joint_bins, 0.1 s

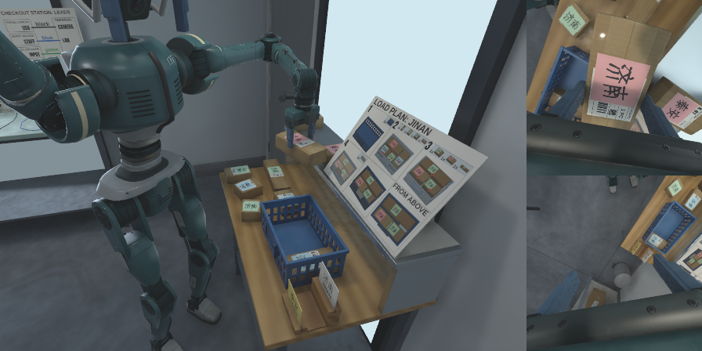R joints 151 33 -109 80 -42 115 -131, 371 -190 721, 0 0 -100, 0 100 0, 110. L joints 102 70 -108 114 90 -83 19, 401 328 324, -1 1 -100, 41 91 1, 80. Torso joints 501. Base. Camera 764 -528 775, -43 72 -54, 86 51 0

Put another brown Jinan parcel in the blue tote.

128 128 128 127 128 129 128 255 122 112 127 120 126 136 118 153 127 128 128 128
